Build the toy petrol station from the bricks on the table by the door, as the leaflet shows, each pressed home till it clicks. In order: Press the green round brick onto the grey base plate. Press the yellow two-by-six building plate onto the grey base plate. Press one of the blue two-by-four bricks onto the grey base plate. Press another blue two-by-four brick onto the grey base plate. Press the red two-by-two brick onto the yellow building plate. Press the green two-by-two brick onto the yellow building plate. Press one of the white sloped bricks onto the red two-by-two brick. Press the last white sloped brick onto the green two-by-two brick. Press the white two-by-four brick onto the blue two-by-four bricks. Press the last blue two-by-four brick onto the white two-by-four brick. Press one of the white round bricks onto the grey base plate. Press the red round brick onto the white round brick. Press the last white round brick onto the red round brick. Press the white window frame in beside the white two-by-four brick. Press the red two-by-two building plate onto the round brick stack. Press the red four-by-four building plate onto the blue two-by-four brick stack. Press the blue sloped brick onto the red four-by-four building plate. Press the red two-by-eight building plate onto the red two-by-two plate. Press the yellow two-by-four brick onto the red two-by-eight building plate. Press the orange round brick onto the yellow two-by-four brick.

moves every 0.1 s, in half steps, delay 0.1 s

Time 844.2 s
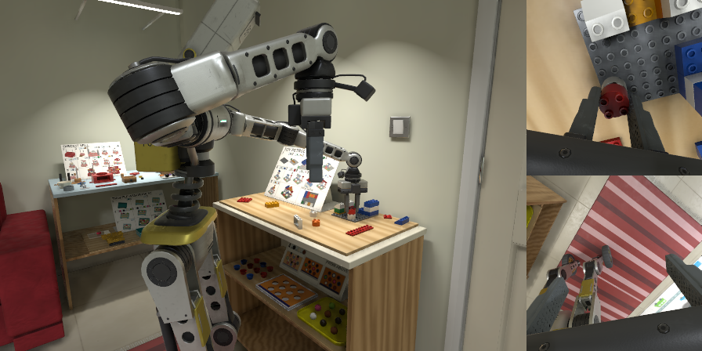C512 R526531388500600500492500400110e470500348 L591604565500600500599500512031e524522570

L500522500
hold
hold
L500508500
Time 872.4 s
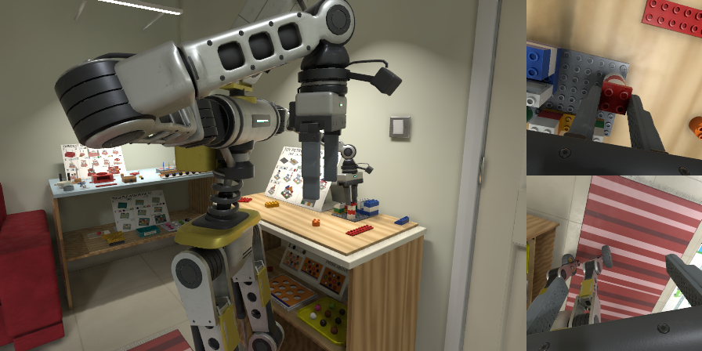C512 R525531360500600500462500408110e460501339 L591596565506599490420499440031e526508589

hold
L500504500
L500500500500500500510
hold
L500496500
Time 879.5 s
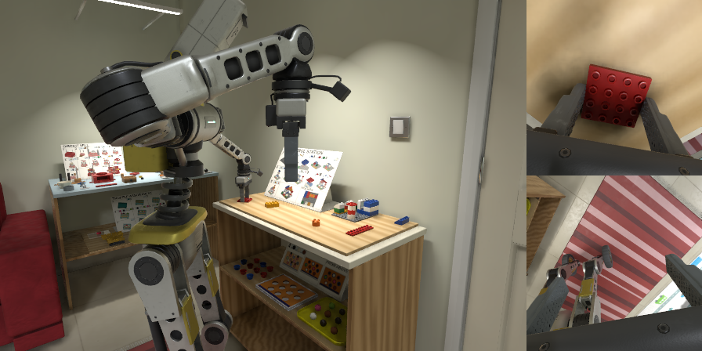C512 R516531389500600500491500400110e461501350 L473611647500600500473500404063e431515604

L503444490500480500500
L508428479500472500500
L517424458500464500500
L525432439498462500500
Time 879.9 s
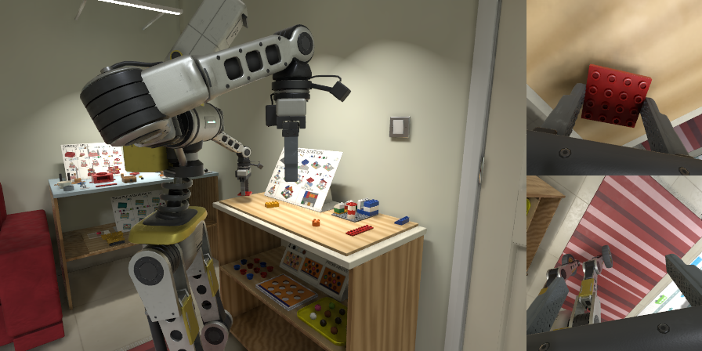C512 R516531389500600500491500400110e461501350 L474598644500600501489501401063e424508602

L531448424498460500500e476476489
L534466415498460500500e481486490
L534480415500462500500e491490495
L533490422498466500500e500494500
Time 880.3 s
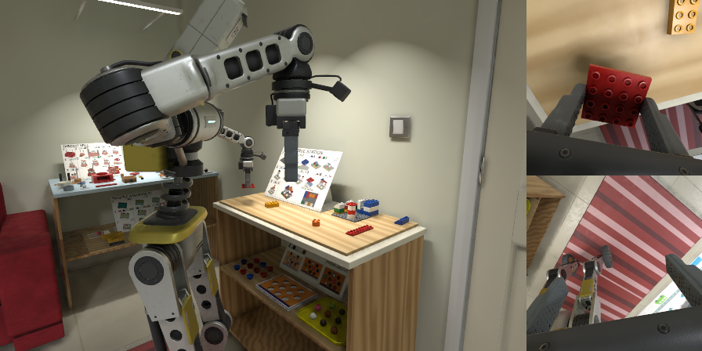C512 R516531389500600500491500400110e461501350 L480588627500600500518500402063e420504600

L525496437498472500500e504498502
L519498455500480500500
L509500477
hold
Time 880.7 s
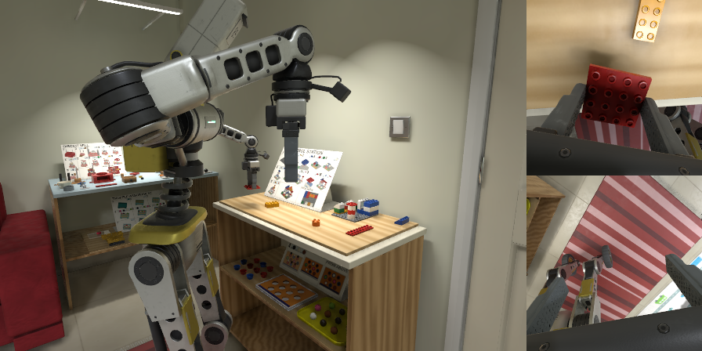C512 R516531389500600500491500400110e461501350 L485587615500600500536500407063e421503600

L500502500498500500500
hold
hold
B501500499
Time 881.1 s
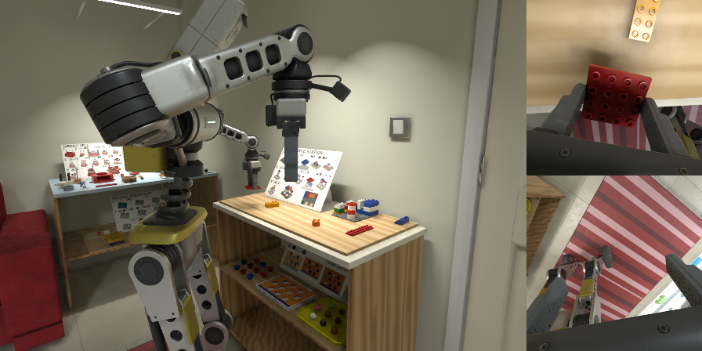C512 R516531389500600500491500400110e461501350 L485587615500600500536500407063e421503600

B506500491
B516500477
R502502498 L504500498 B528499461
L506500497 B538498448
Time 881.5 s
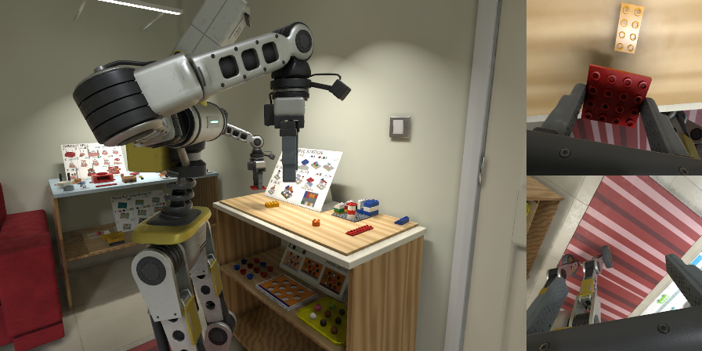C512 R516531384500600500485500401110e459501348 L499587611500600500530499405063e435503600

R502502498 B545497437
B549497431
L502500500 B551497429
B549497431
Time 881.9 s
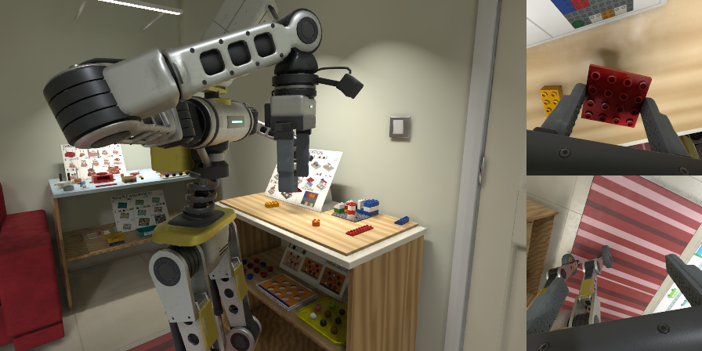C512 R516531366500600500466500406110e452501343 L545588592500600500510500401063e479503595

B545497437
B537498447
L496498500 B528499460
B517499475
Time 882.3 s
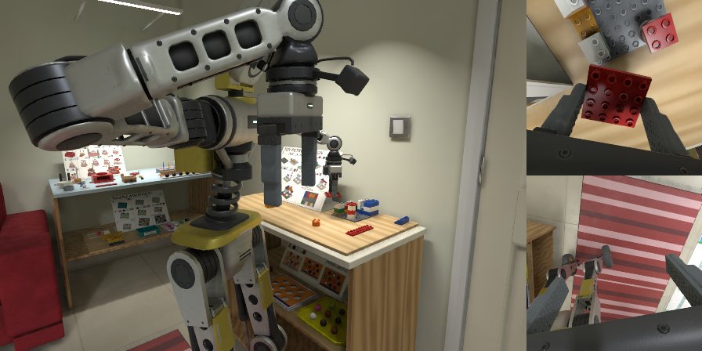C512 R513531352500600500451500413110e446501339 L578587570499600500494500400063e514503583

R498498502 L496500502
R500498502 L497500504
L497500504
hold
